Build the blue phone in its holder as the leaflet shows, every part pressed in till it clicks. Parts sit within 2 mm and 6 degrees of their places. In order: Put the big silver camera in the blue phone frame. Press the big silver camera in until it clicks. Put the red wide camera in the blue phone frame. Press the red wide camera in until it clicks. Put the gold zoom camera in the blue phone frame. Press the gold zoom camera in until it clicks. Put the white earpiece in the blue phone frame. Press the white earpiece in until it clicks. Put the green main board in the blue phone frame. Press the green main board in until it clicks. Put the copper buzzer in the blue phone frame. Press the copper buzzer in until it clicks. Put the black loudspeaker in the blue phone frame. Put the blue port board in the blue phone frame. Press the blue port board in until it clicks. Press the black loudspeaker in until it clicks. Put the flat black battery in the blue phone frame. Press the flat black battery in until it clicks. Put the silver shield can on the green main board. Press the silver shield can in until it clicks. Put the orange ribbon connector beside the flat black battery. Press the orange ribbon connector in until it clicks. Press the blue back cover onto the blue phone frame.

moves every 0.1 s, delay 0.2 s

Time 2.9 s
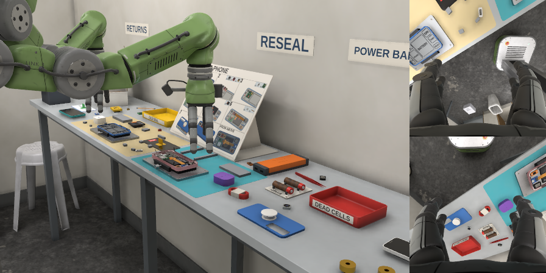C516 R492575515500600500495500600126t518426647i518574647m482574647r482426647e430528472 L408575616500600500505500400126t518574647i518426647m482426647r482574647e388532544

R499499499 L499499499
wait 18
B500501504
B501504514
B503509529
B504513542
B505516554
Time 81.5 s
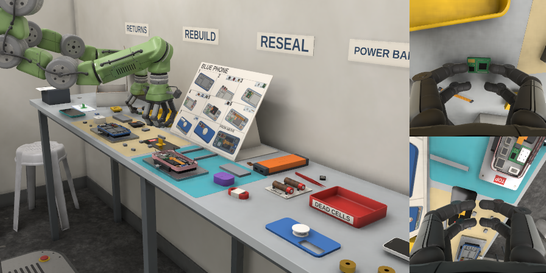C516 R458595615500600500440500420004t518490631i518510631m482510631r482490630e383547606 L423615758494599512410500456032t518525630i518477630m482483628r482517628e360536715

L498484499t500492497i500511496m500504499r500495499
L498483500t500494498i500509497m500501500r500499500
L498484500t500495498i500508497m500498501r500502501
L499490500i500506498m500497502r500504502
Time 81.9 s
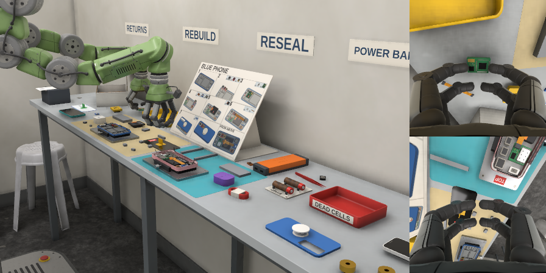C516 R458594615500600500440500420004t518490631i518510631m482510631r482490630e383547606 L422610758494599513410500456031t518524631i518477631m482487628r482512627e358536715

L499496500t500496498m500497502r500504502
Lt500497498i500505498m500497501
Lt500497499r500502501
L498498498t500498499i500504499r500502501
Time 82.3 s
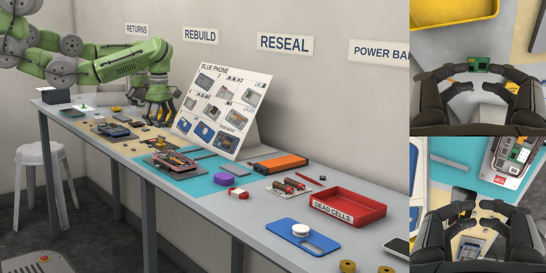C516 R458595615500600500440500420004t518490631i518510631m482510631r482490630e383547606 L423607758494599512410500456031t518524631i518477631m482483630r482517629e358535715

L495494489m500499500
L492490477500499500500
L488489465500498500500
L486491456500497500500i500504498
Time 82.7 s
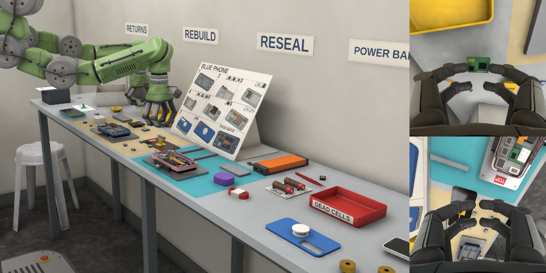C516 R458595615500600500440500420004t518490631i518510631m482510631r482490630e383547606 L421605752494599513410500456031t518524631i518477632m482482630r482518630e356537711

L484495450500497500500
L483499448500497501500
R499499500 L483500448499497501500m500499500
L484500448499497501500
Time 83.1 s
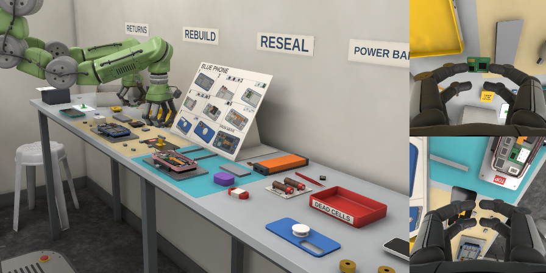C516 R458594615500600500440500420004t518490631i518510631m482510631r482490630e383547606 L415603733494599513412501452031t518525631i518477631m482482630r482518630e346543700

L484500448499496500500r500501500
L483501448499496500500
L483500448499497501500
L484500448499497501500
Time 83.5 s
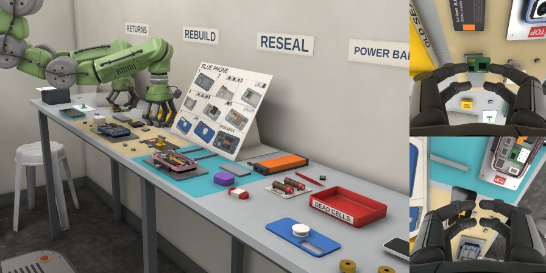C516 R458594615500600500440500420004t518490631i518510631m482510631r482490630e383547606 L408603711493599512414501448031t518525631i518477631m482481630r482519630e336545690

L484500449500497500500
L484501451500497500500
L487503459
L490505469499499501500
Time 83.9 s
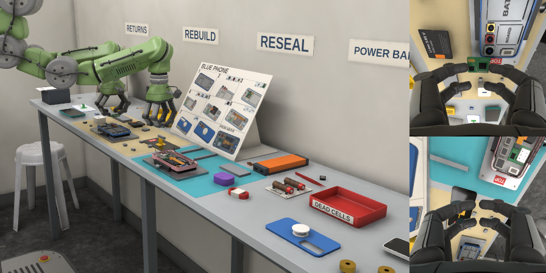C516 R458594615500600500440500420004t518490631i518510631m482510631r482490630e383547606 L401603690493599513417501445031t518525631i518477631m482481630r482519630e328545683

L493508479
L494510485499499500500
L496508492
hold
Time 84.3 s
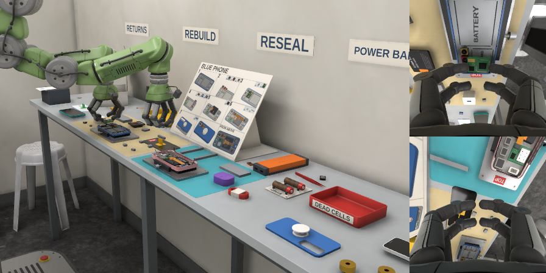C516 R458595615500600500440500420004t518490631i518510631m482510631r482490630e383547606 L398607679492599512417500444031t518525631i518477631m482481630r482519630e326545681

hold
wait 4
L498499501
hold
hold
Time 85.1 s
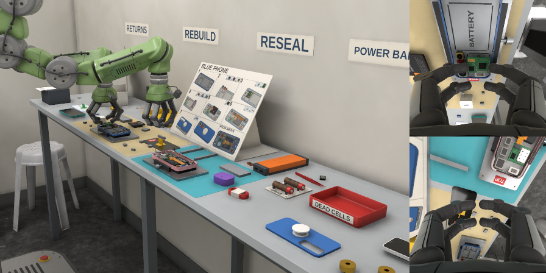C516 R458594615500600500440500420004t518490631i518510631m482510631r482490630e383547606 L398607679492599512418500443031t518525631i518477631m482481630r482519630e326545681

hold
L499500500
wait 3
L499503500
L499506500
L499507500
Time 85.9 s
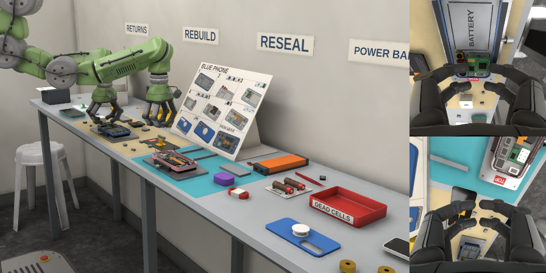C516 R458594615500600500440500420004t518490631i518510631m482510631r482490630e383547606 L398608679492599512418500443031t518525631i518477631m482481630r482519630e326546681

L499506500
hold
Lt500498499i500502499
Lt500499500i500501500
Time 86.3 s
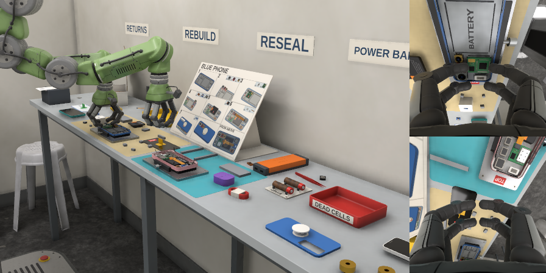C516 R458594615500600500440500420004t518490631i518510631m482510631r482490630e383547606 L398610679492599512418500443031t518525631i518478631m482481630r482519630e326546681

Lt500501500i500499501
Li500498501m500498500r500502500
Lt500502500i500497501m500497500r500503500
Lt500503500i500496501m500497500r500504500
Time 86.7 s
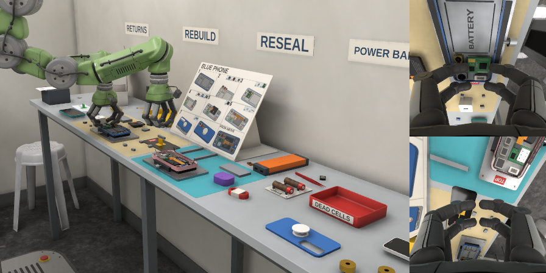C516 R458594615500600500440500420004t518490631i518510631m482510631r482490630e383547606 L398610679492599512418500443032t518526632i518478630m482481630r482520630e326546681

Lt500505499i500493500m500493500r500507500
Lt500502499i500492500
Li500492501m500495501
Lt500498500i500494501
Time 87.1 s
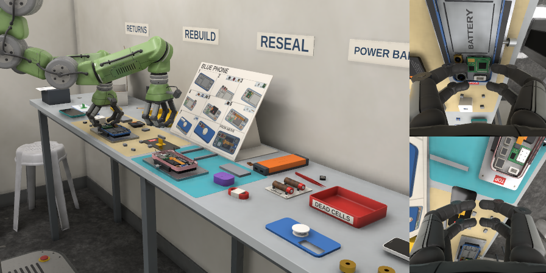C516 R458594615500600500440500420004t518490631i518510631m482510631r482490630e383547606 L398610679492599512418500443040t518530631i518474630m482475630r482526630e326547681

hold
Li500495502
hold
L499497500502500502500
L499494501504500503500
L499493502505500504500i500497502
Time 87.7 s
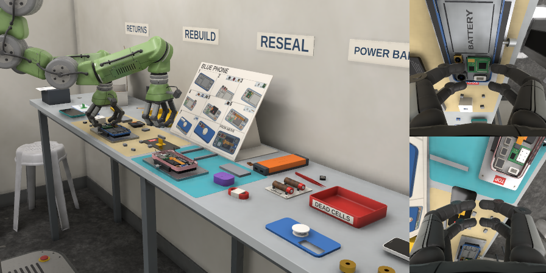C516 R458594615500600500440500420004t518490631i518510631m482510631r482490630e383547606 L398610678491599513417500444042t518528631i518470630m482473631r482528630e327546680

L498495502506500504500t500497500i500502500m500503500r500497500
L498496501t500495500i500505499m500505500r500495500
Lm500505500
L498499500i500504499m500505500r500495500
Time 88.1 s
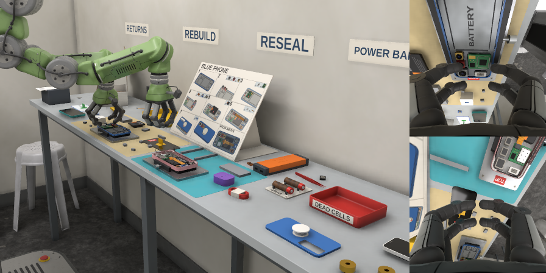C516 R458595615500600500440500420004t518490631i518510631m482510631r482490630e383547606 L398608679487597520417500444042t518526631i518468632m482474631r482526630e330544679

Lt500499500i500505500m500505500r500495500
Lt500498500i500505500m500505500r500495500
Lt500498500i500505500m500505500r500495500
L499500500t500497500i500505500m500505500r500495500
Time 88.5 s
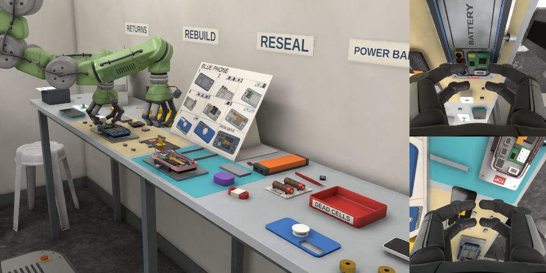C516 R458594615500600500440500420004t518490631i518510631m482510631r482490630e383547606 L397607679487597520417500444033t518523631i518474631m482480631r482520630e329544679

L498501500t500497500i500505500m500505500r500495500
Lt500496500i500505500m500505500r500495500
Lt500496500i500505500m500505500r500495500
Lt500496500i500505500m500505500r500495500
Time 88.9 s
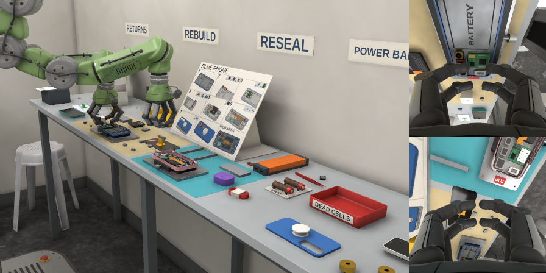C516 R458594615500600500440500420004t518490631i518510631m482510631r482490630e383547606 L397608679487597520417500444023t518519631i518480631m482486631r482514630e329544679

L499500500t500496500i500505500m500505500r500495500
Lt500496500i500505500m500505500r500495500
L499500500t500495500i500505500m500505500r500495500
L499501500t500495500i500505500
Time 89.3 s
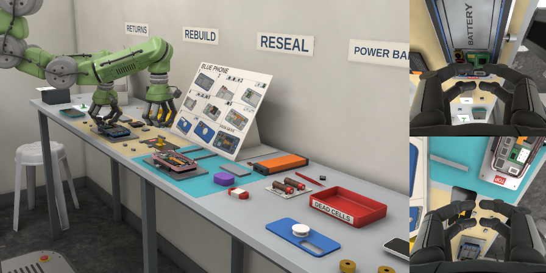C516 R458594615500600500440500420004t518490631i518510631m482510631r482490630e383547606 L397608679487597520417500444012t518514631i518486631m482492631r482508631e329544679

L499502500t500495500i500505500
L499504501t500495499i500505500
L499507501t500498500i500502500r500498499
L499511500t500498498i500503498m500506497r500494497
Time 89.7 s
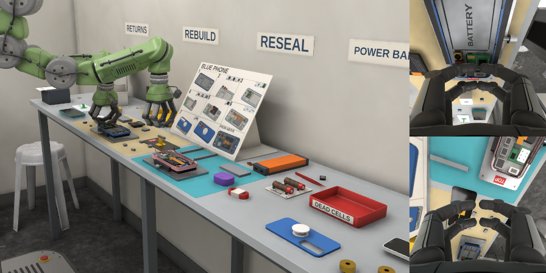C516 R458594615500600500440500420004t518490631i518510631m482510631r482490630e383547606 L397609679487597520417500444000t518508631i518492631m482494632r482507632e330545679

L497516500t500497498i500505497m500509495r500491495
L496520500t500496498i500507497m500511493r500489493
L496522500i500507499
L496521499i500506500r500490494
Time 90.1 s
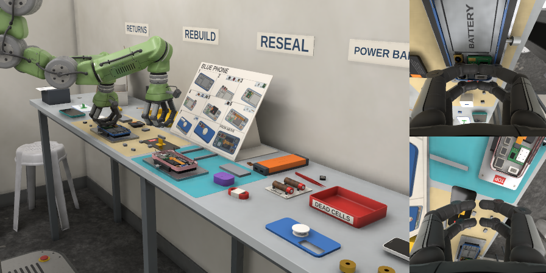C516 R458594615500600500440500420004t518490631i518510631m482510631r482490630e383547606 L398611679488597519417501444000t518506627i518494626m482495632r482506631e329546679

L497520498m500510494
hold
L498520499
L498520500
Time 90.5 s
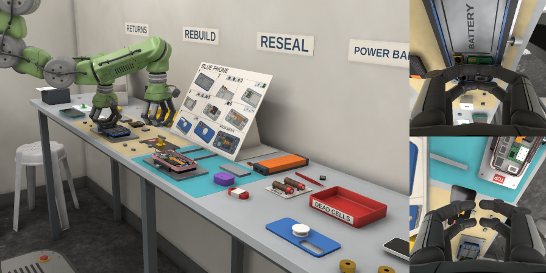C516 R457594615500600500440500420004t518490631i518510631m482510631r482490630e383547606 L398611680490598518417502444000t518506626i518494625m482495631r482506631e329546679

L497519500
L497513500t500498503i500503502m500507495r500493496
L497505499t500501504i500499504m500500498r500499498
L497498499t500504505i500496505m500496499r500504499
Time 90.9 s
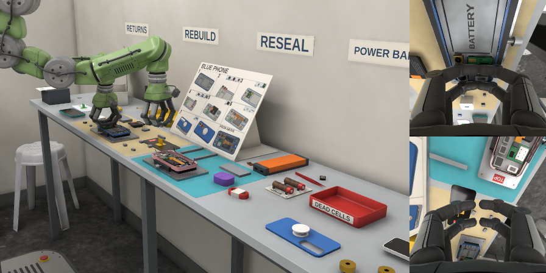C516 R457594615500600500440500420004t518490631i518510631m482510631r482490630e383547606 L398611680490598518417502444000t518506626i518494626m482495631r482506631e329546680

L497491499i500496505r500504500
L497484500t500504503i500495504m500497500
L497479500i500497501
L497482500t500501500i500499500
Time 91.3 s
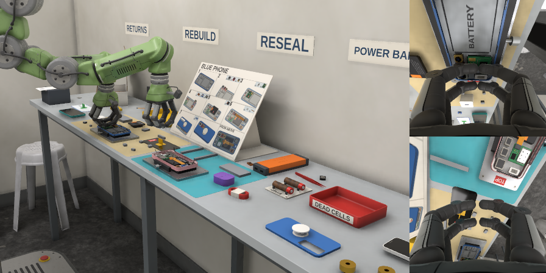C516 R459595615500600500440500420004t518490631i518510631m482510631r482490630e383547606 L398609679487597519417500444002t518509631i518491630m482491630r482509630e329544679

L498487500t500499500
hold
L500498500
hold
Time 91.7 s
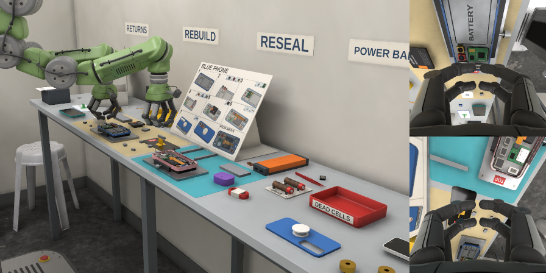C516 R458594615500600500440500420004t518490631i518510631m482510631r482490630e383547606 L397602679487597520417500444005t518510631i518489631m482490631r482510631e329541679

hold
hold
hold
hold
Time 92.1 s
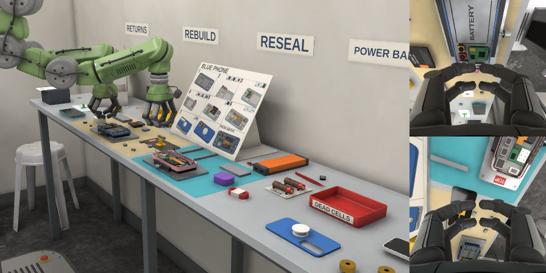C516 R458594615500600500440500420004t518490631i518510631m482510631r482490630e383547606 L397602679487597520417500444004t518510631i518489631m482490631r482510631e329541679

L500500515497501498500
L502500530493501495500
L503500543490502493500
Re500499500 L503500549489503492500e491512518
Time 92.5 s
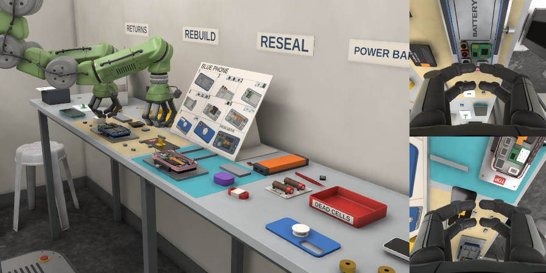C516 R458594615500600500440500420004t518490631i518510631m482510631r482490630e383547606 L398602685490598515417500444004t518510631i518489631m482490631r482510631e327542682

L503499543490502493500
L501500530493501495500
L501499515
hold
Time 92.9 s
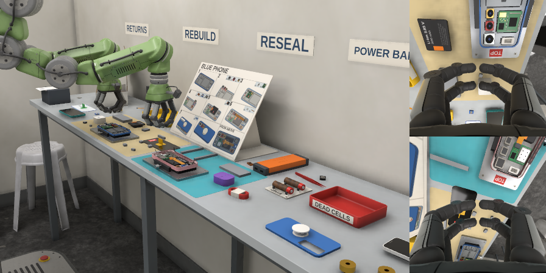C516 R458594615500600500440500420004t518490631i518510631m482510631r482490630e383547606 L400602703500600500415500447004t518510631i518489631m482490631r482510631e325546688

L499499500
hold
hold
B500497500
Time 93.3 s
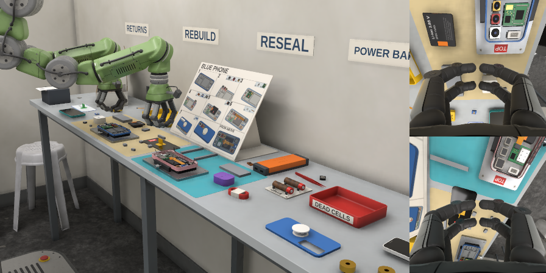C516 R458594615500600500440500420004t518490631i518510631m482510631r482490630e383547606 L400602703500600500415500447004t518510631i518489631m482490631r482510631e325546688

B501492500
B501487500
L501500498500500500500 B502482500
B502476500
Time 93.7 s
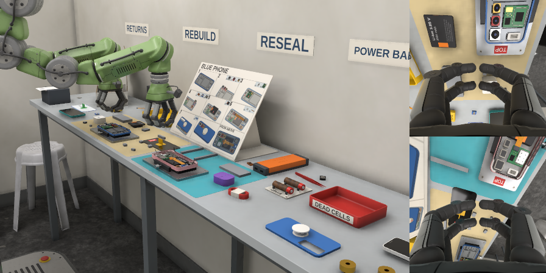C516 R460594614500600500440500420004t518490631i518510631m482510631r482490630e385547604 L402602702500600500415500447004t518510631i518489631m482490631r482510631e327546686

B503470500
B503466500
B503462501
B503458501
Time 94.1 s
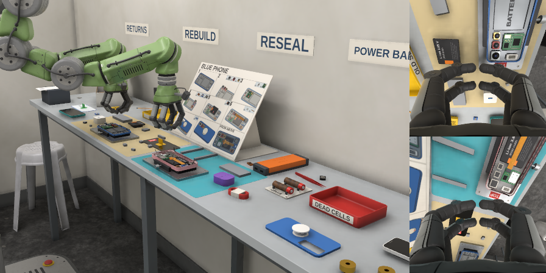C516 R468594604500600500440500420004t518490631i518510631m482510631r482490630e393547595 L410602692500600500415500447004t518510631i518489631m482490631r482510631e335546677

B504453500
B505450500
B505446500
B505443501
